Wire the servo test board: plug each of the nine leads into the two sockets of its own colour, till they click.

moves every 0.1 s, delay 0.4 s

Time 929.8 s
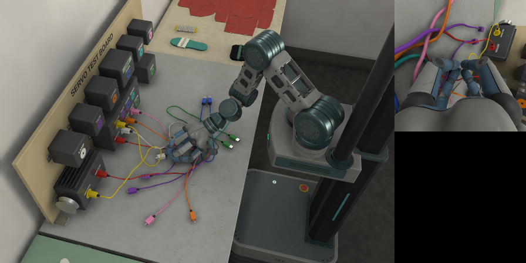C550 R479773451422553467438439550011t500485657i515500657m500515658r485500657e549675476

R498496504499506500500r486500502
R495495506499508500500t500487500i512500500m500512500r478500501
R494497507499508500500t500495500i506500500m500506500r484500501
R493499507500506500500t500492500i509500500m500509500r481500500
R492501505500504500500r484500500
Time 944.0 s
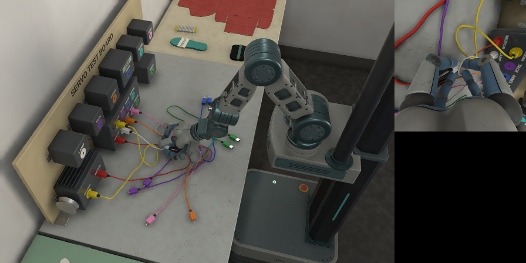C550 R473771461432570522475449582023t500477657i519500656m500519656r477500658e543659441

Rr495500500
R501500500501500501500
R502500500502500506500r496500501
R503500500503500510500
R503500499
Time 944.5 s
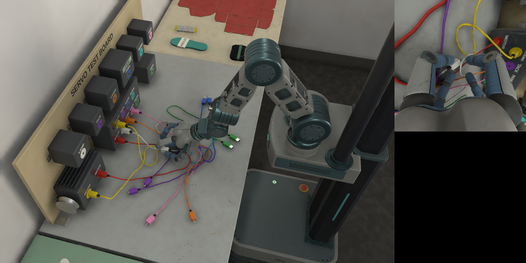C550 R473771461432570522475449582043t500469657i531500657m500531657r469500657e543659441

R501501499501501503500r498500501
hold
R501500500
Rr498500501
R500500500m500499500
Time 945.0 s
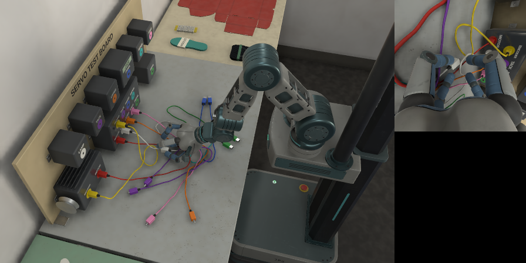C550 R473771461425562525480444580044t500469657i531500657m500531657r468500657e542662439

R499500500500499501500t500506498i491500497m500490497r509500497
R499501500501498501500t500501500i499500500m500499500r501500500
R499501500501497502500t500506498i491500497m500491497r509500497
R499500499500497502500t500498501i504500501m500504501r497500501
R499500500500497502500r496500502
R499500500500497502500i505500502r494500503
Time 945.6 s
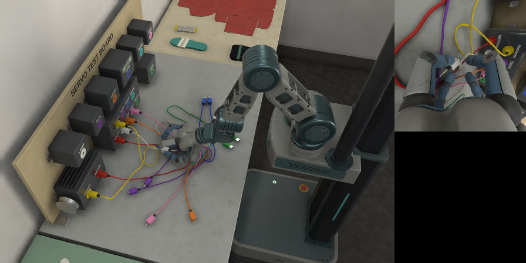C550 R473771461424561524480443580037t500471656i528500656m500527656r471500656e542663439

R499500500500497502500m500503501r495500502e500502509
R500500500500497502500e501503509
R500500500500496503500e499503510
R499501500500497502500
R498501500500497502500
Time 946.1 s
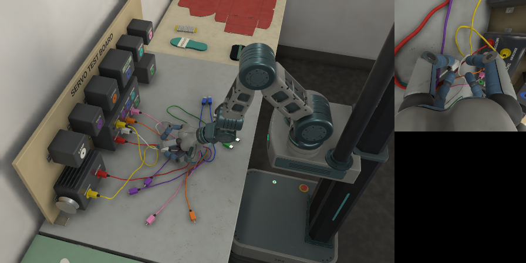C550 R473771460421558520478442578041t500470657i530500657m500530657r470500658e540663442

R498501499500496503500
R499502500500496502500
R499501500500497502500t500504500i495500500m500496500r504500500
R499502499r504500500
R500503499t500504500i495500500m500496500r505500500
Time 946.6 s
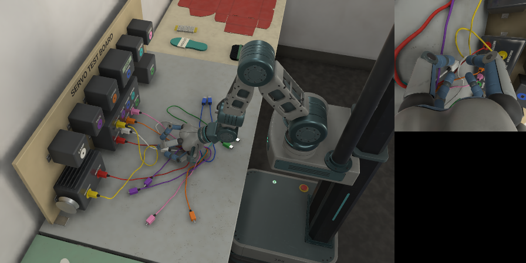C550 R473771460418555517476441577041t500470657i530500657m500530657r469500658e540664446

R503500498t500504500i496500500m500496500r504500500
R507497497t500509496i486500494m500486494r513500494
R511495496500499499500t500501500i499500500m500499500r501500500
R513495495500500497500t500507497i488500495m500489495r512500495
R513496495499500497500i493500497m500493497r508500497
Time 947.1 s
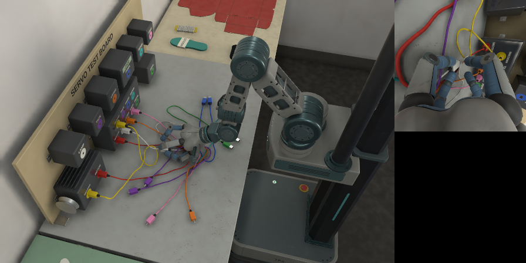C550 R474771460417553514475440576033t500475657i525500657m500526657r475500657e537665452

R512497496499500497500t500506498i491500496m500491496r509500496
R508499499t500494503i509500504m500508504r491500504
hold
R500500500t500494503
hold
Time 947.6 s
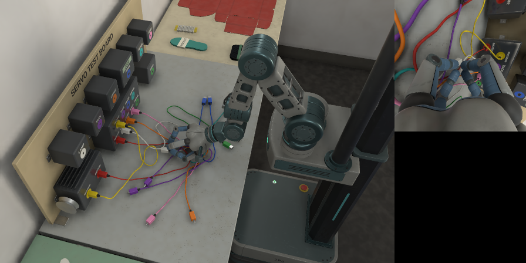C550 R479770458419556514472441576012t500483654i513500653m500514653r487500653e541662450

hold
R494500502501501502500t500496500i505500501m500504501r495500501e492504498
R489500504501502504500t500492500i509500501m500508501r491500501e490506497
R486501504500502504500i508500500m500508500e495508496
R486502503500502503500r495500500e499508494
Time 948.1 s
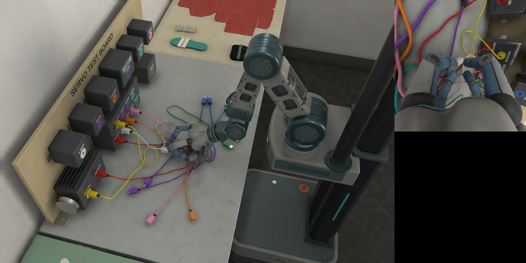C550 R481769458419557513471442576028t500476658i523500657m500523657r477500657e544661449

R485501503e502506495
R486501503e498506499
R486503504
R485501504
R486500503
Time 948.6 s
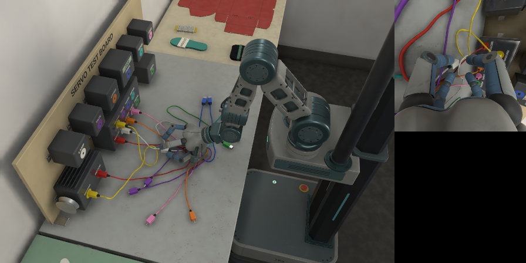C550 R474769459417553516477440576044t500469658i531500657m500531657r469500658e542664447

R489499502
R500500500
R511502497
R517502496
R516502496
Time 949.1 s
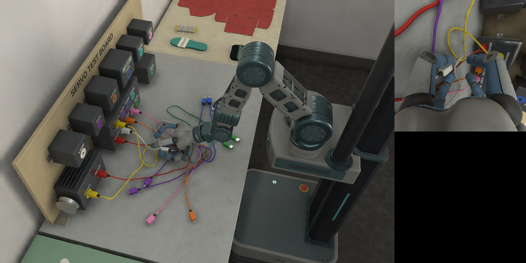C550 R467770461417553516477440577044t500469658i531500657m500532657r468500658e540666447

R510502498
hold
hold
hold
R502503499500493499500t500501500r499500500e509503520
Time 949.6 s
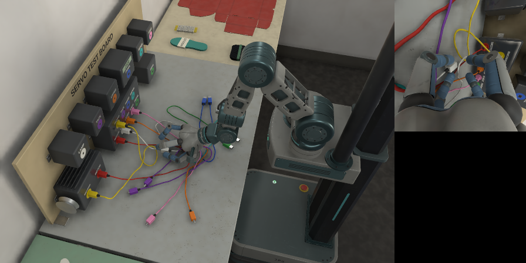C550 R472771460417553516477440576044t500469658i531500657m500532657r469500657e541666446

R503503498500488499500t500506498i491500497m500491497r509500497
R503501499499490500500t500517492i472500487m500472487r527500487
R500500499t500529483i455500470m500456471r543500471
Rt500532479i455500464m500456464r544500464
Rt500527484i475500481m500476482r535500473
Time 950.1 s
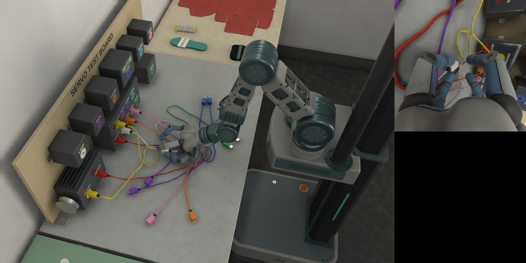C550 R473771459416553512472440575042t500471657i531500657m500532657r471500657e542666449

R500500500t500522488i483500489m500483489r528500481
R501501500t500517493i489500495m500489495r521500488
R501501500t500513495i495500498m500495498r515500492
R502501500i494500497m500494497r516500492
R506500499t500515493i492500495m500492496r517500491
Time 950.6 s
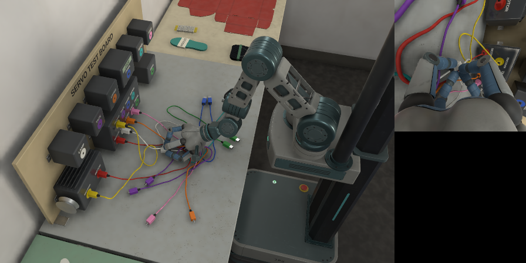C550 R473772459416553506468440573012t500478654i508500648m500509648r484500652e546668456

R510498499
R510496498500500497500t500519491i487500492m500486492r523500487
R509494498500500494500t500523488i482500487m500482487r527500482
R503489498500500491500t500526485i477500483m500477483r532500477e514476483
R499485499499500489500t500522489i483500489m500483489r526500483e520475480
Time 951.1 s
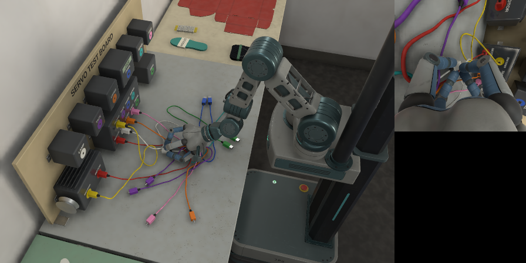C550 R476771458415553506468440573014t500477655i509500650m500510650r484500653e547668456

R497480500499500489500t500518492i489500494m500490494r520500489e524478482
R496480501500501491500t500521489i485500490m500485490r525500484
R498486500500501494500t500525486i479500485m500479485r530500479
Rt500521489i485500490m500485490r524500485
Rt500517493i491500495m500491495r518500490
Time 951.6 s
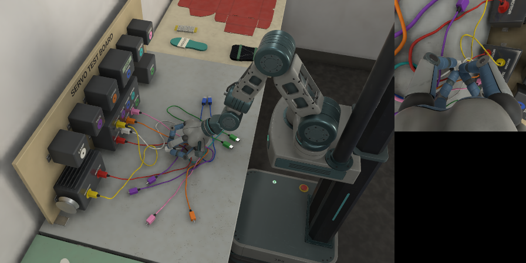C550 R478767457424564505459446574013t500477655i509500650m500509650r484500653e552659451

hold
R500498499
R498489497
R497477495t500518492i489500494m500489494r520500489
R495464492500501500500
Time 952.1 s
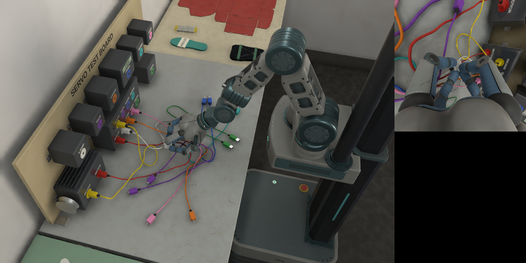C550 R477762458429570505456449574014t500477656i509500651m500510651r484500654e558654446

R492456488500502500500
R485453479500503500500t500520490i487500491m500486491r522500486
R478455469500504500500t500524487i482500487m500482487r527500482
R473463460500505500500t500527484i477500482m500477483r532500477
R469471455500506501500t500530481i473500478m500473478r536500472
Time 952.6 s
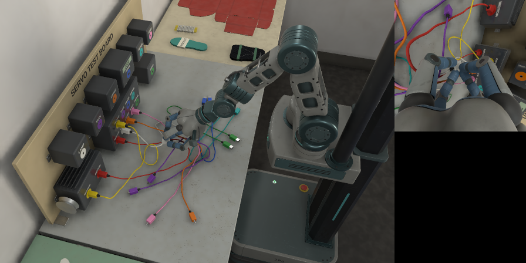C550 R475748454429570506457449575014t500477657i509500651m500510651r484500654e568649441

R467477452501507501500t500533478i470500474m500470474r539500467
R467481451501507502500t500529482i476500480m500475480r534500474
R468481450501506506500t500526485i479500484m500478484r531500478e479517471
R469481453502506510500t500523488i483500488m500483488r526500482
R471483460503505512500t500519490i488500492m500488492r521500487
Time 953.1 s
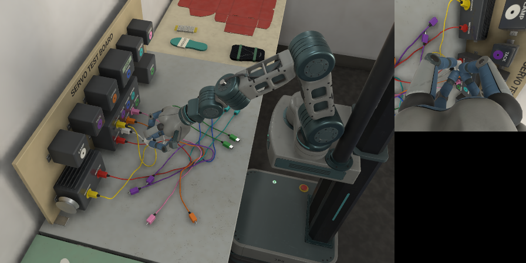C550 R460730434429569513465449578012t500477656i508500650m500509650r485500654e568649431

R469488471503504512500t500523488i483500488m500482488r526500483
R466494487502502508500t500527484i478500483m500478483r531500477
R466498499501501504500t500530481i474500478m500473478r535500472
R469501507501500502500t500533478i470500474m500470474r539500467
R474502508t500533479r538500468
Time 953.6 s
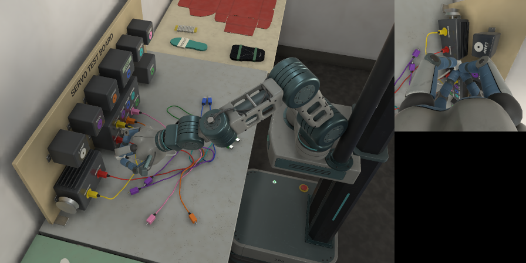C550 R445721413423559523480443579014t500477657i509500651m500509651r484500654e558657419

R480502506t500529482i475500479m500474479r534500473
R485501505t500524486i481500486m500481486r528500480
R492501503t500519490i488500492m500488492r521500487
Rt500517492i491500494m500490494r519500489
R500499500i490500494
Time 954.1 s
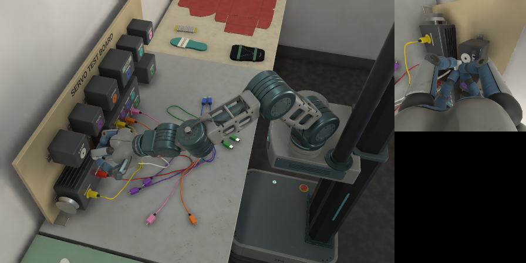C550 R428721414420554525484440579013t500477656i508500650m500509650r485500654e544665416

hold
hold
R497500502499500499500
R494500503499501498500
R494500503
R496500501
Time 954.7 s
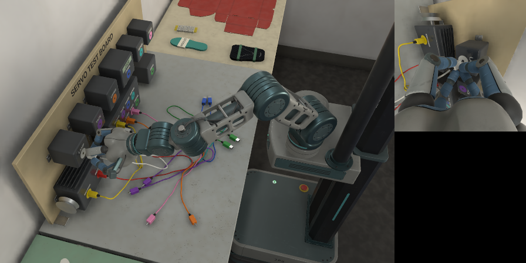C550 R425721414420554525484440579014t500477657i509500651m500510651r484500654e542666416

R496500501t500520490i487500491m500486491r521500487
R494501502t500524487i482500487m500481487r526500482
R494500502t500528484i477500483m500477483r530500478
R493500502t500530481i474500478m500473478r535500472
Rt500533479i470500474m500470474r539500468
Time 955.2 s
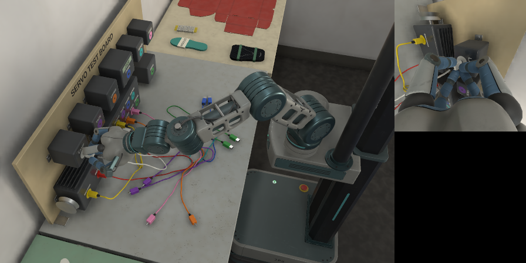C550 R424721415421556525484441579015t500476657i509500651m500510651r485500654e540666416

Rt500536475i467500469m500466468r542500462
Rm500467469
hold
Rt500535476i468500470
R493500502
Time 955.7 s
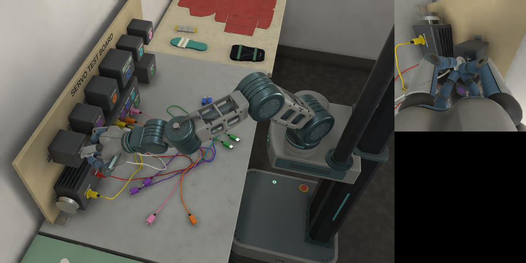C550 R423721415421556525483441579013t500477656i508500650m500509650r485500654e539667417

R492500502
hold
hold
R491501503
R488501503
R487501503
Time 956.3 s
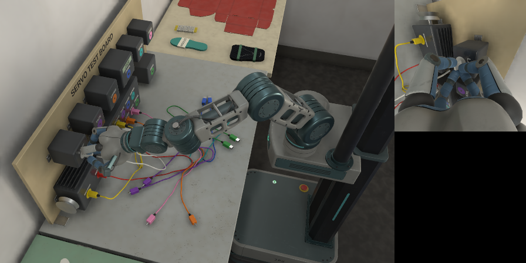C550 R422721415421556525483441579012t500477656i507500650m500509650r485500654e538667417

R488501503
hold
hold
R494501501499500501500t500534478i470500473m500469472r540500466
R499500500t500525486i478500483m500477483r530500479
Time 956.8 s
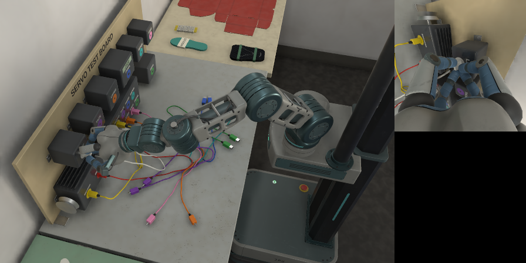C550 R421721416422557525483441579012t500477656i507500650m500509650r485500653e537668417

R500500499500500501500t500509496i492500495m500492495r511500494
R500500500501500502500t500499500i501500500m500501500r499500500
R500500500501500504500t500497500i503500500m500503500r497500500
R501501500501500505500t500496500i504500500m500504500r495500500
R502502500502500505500t500490500i516500503m500515503r485500502
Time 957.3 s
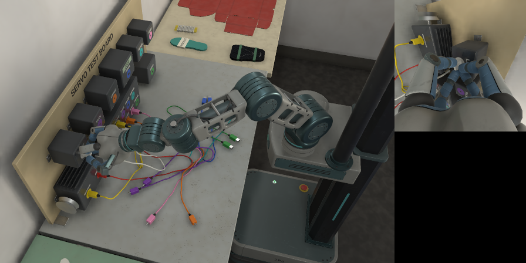C550 R421721416422557525483442580013t500477656i508500650m500509651r485500654e537667417

R504501498502500504500t500488500i519500505m500517504r481500503
R506500497501500503500t500493501i517500505m500516505r486500503
R509499498501500503500t500500501i511500503m500511503r494500501
R512498499500500500500i506500502r499500501
R515496497499500498500t500505500i501500501m500501501r503500500e513495499
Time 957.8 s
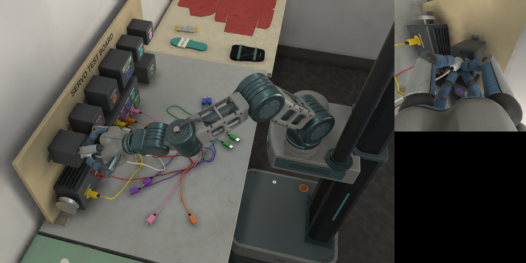C550 R422721415418551526487439578032t500468657i518500653m500519653r475500655e539667416

R518495496499500496500t500503499i495500499m500495499r505500499e515494499
R519495495499500496500t500512495i481500493m500481493r518500493
R516496496498500496500t500504499i495500499m500495499r505500499
R512497498499501496500t500510497i488500495m500488495r513500495
R506498499t500495503i511500504m500510504r492500504
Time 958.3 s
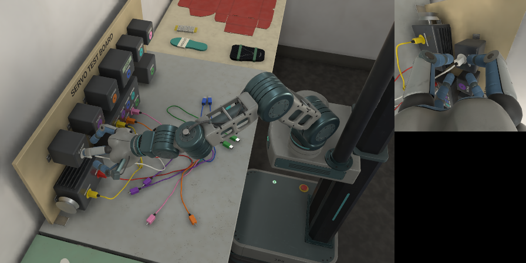C550 R429719413418551526487439578045t500467657i531500657m500531657r467500657e546665415

hold
R500500500i511500504r490500504
hold
R502500500t500499500
R511500498499498501500
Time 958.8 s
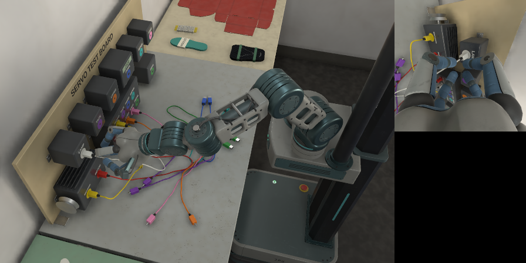C550 R435718412421555526484441579031t500473656i524500655m500523655r476500655e550662415

R521500495499497502500
R532501492500496502500
R538505489501495501500e528482504
R542513489501493501500e527481507
R543521489500491500500e525484508
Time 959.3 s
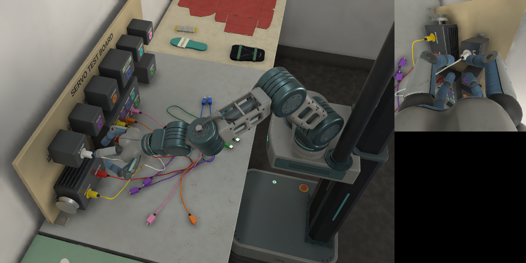C550 R439718411419554524483441579043t500469657i531500657m500531657r469500657e554660415

R543527489500490500500e521487507
R541532491500489500500
R532540497500488499500
R523545502500487499500
R514544505500488499500
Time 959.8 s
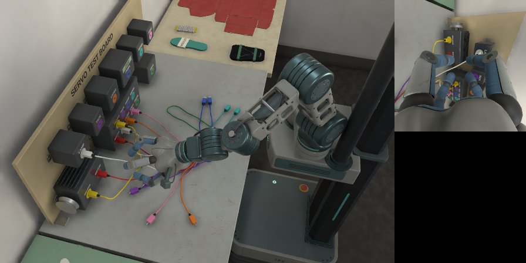C550 R461726404416552512474440576043t500469657i531500657m500531657r469500657e568652418

R508538506500490499500
R505529505500492500500
R504520504500494500500
R502510502
R501503501
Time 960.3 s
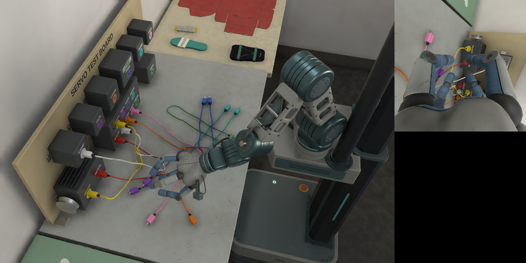C550 R472746404415553495459440569043t500469657i531500657m500531657r469500657e566652419

hold
R500500500
R498501501500499500500
R491504506500496500500
R482507511500493500500
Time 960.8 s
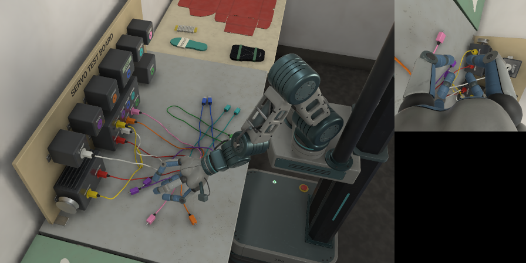C550 R473753405416553489454440566043t500469657i531500657m500531657r469500657e559655419

R474510517500490499500
R470512518500488499500
R470512519500488500500
R471512518499489500500
R476511514499491500500
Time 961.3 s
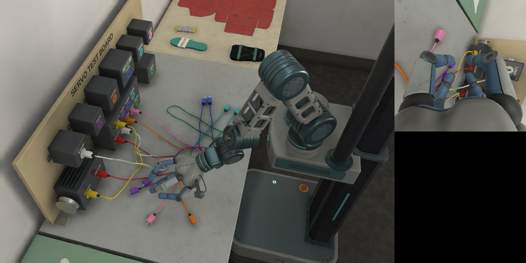C550 R467756408417553482448440561043t500469657i531500657m500531657r469500657e548655427

R482512509499494500500
R486513504
R488514502
R490514501
R493513501
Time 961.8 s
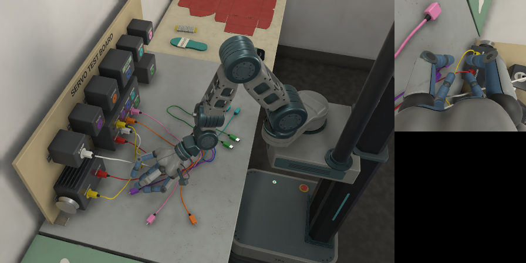C550 R454762416421553469439440552043t500469657i531500657m500531657r469500657e525659444

R496512500
R498511500
R499507500
hold
Rm500501500
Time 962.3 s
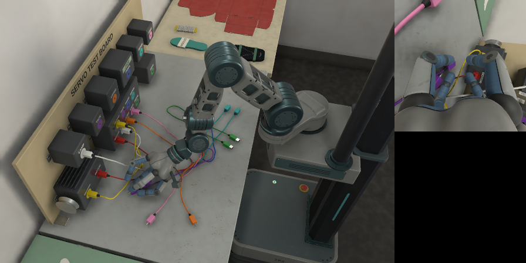C550 R449769417421553468439440552043t500469657i531500657m500531657r469500657e518665446

hold
Rt500504500i496500500m500496500r504500500
R501503500
R502504501500499500500t500510500i490500500m500490500r510500500
Rt500511500i489500500m500488500r511500500
Rt500510500i489500500m500489500r510500500
Rt500514493i479500489m500479489r521500489
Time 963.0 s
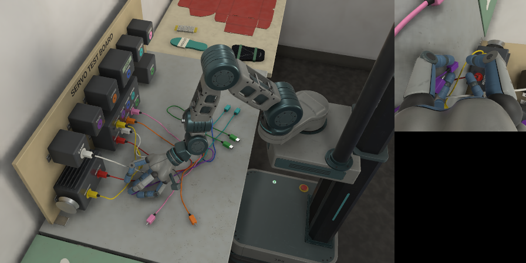C550 R449771417421553468439440552040t500471657i530500657m500530657r471500657e515668445

Rt500530482i461500472m500461472r543500470
Rt500536474i457500462m500457462r551500457
Rt500535476i464500469m500464469
R500495499i465500469m500465469
R501490499t500534476i465500468m500465468r550500457
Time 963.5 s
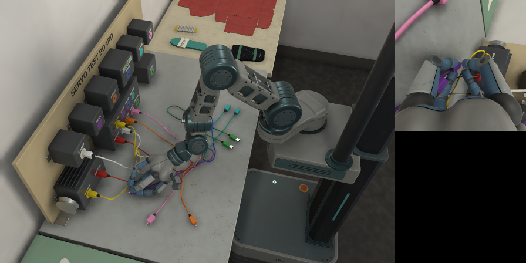C550 R449772417422553468438440551016t500480658i515500656m500515656r479500658e514668446

R505486497
R509485495
R514482491
R516480489
R515482490
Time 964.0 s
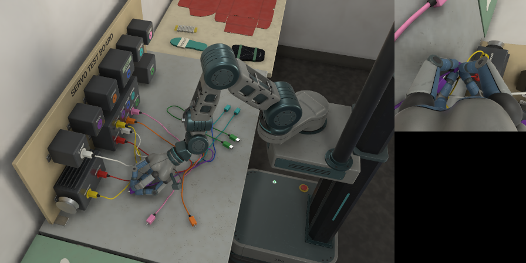C550 R449770416422553468438440551007t500482657i508500652m500508652r480500658e516666446

R511487493
R505494496
hold
hold
hold
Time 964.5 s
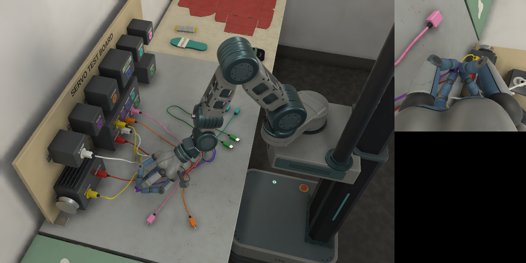C550 R456761412422553467438440551007t500482656i508500652m500508652r480500658e528658442

R506492507500505500500
R511485514501510499500
R517479520501513498500e550485489
R519476525501516497500e559485488
R521474527501517497500e561486488
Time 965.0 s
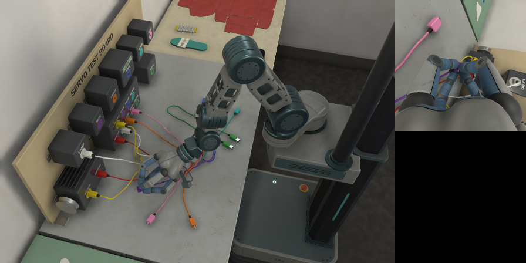C550 R457759411422553468438440551007t500482656i508500652m500508652r480500658e530657441

R518474530501518496500e556489490
R507476538501516492500e543491500
R496478547501513488500e525493508
R488479554501512489500
R488481557500511493500
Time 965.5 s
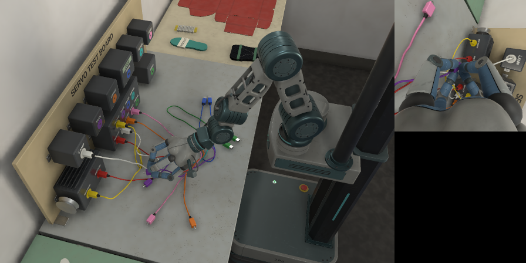C550 R466749422418556487450442564007t500482656i508500652m500508652r480500658e555650436

R489487559500512499500
R489494560501512504500
R490498555502511510500
R490501548503509514500
R486508534503506512500
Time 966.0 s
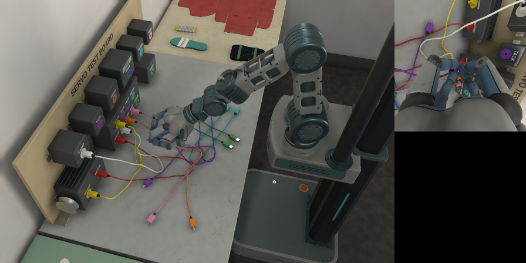C550 R465738447427568506458449575007t500482656i508500652m500508652r480500658e567646439

R480517522502504507500
R476523514501502504500
R475524508
R477520506
R480516504
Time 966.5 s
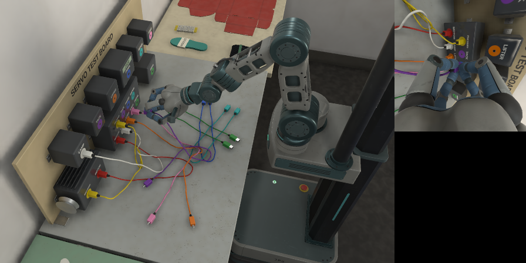C550 R458738475419555522481441579007t500482656i508500652m500508652r480500658e554649448

R484510504
R487505504
R492502502
hold
R500499500
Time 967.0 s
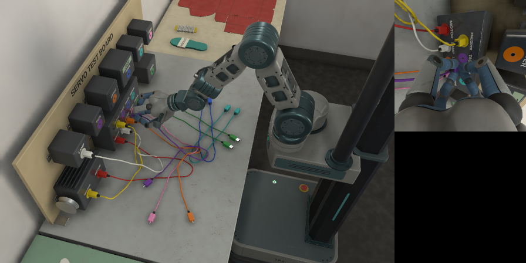C550 R446749480418553523484440578007t500482656i508500652m500508652r480500658e538656453

hold
hold
hold
hold
R498500501500500499500
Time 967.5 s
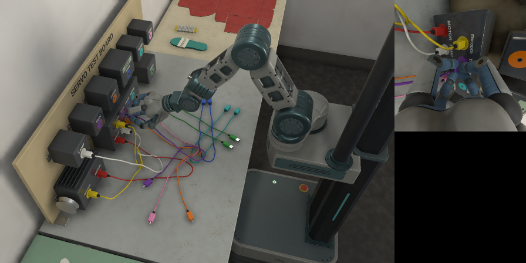C550 R443749480418553523484440578007t500482656i508500652m500508652r480500658e537656454

R496500501
R495501501500499499500
R495500501
R495499502
R495499501
